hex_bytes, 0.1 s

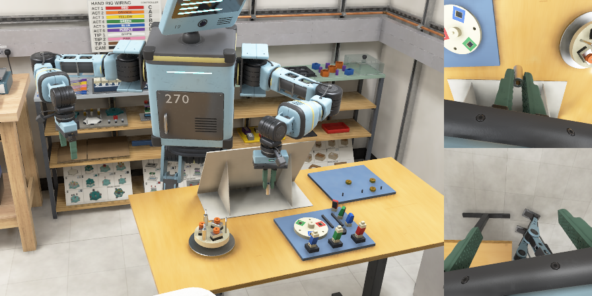R -548 849 1651, -1 100 0, -55 -1 84, 110. L 177 869 1459, 0 100 1, -100 0 -6, 13. Base. Camera 1074, 1 45 89, 100 -2 0

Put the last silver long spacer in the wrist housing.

80080080080080080000087D94683B800800800EF0800800800
